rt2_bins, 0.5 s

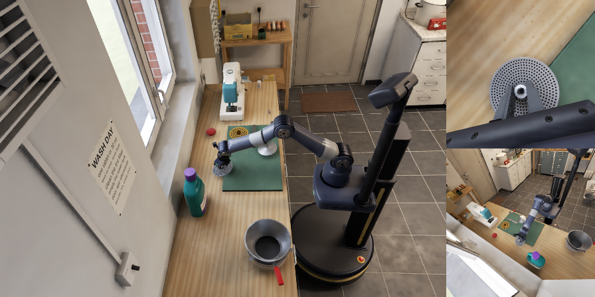R 717 -18 39, 23 -26 -94, -48 -87 12, 21. Base. Camera 374 1144 1371, 19 -69 -70, -98 -16 -10

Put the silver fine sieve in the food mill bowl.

0 126 133 164 128 128 129 255 128 128 128
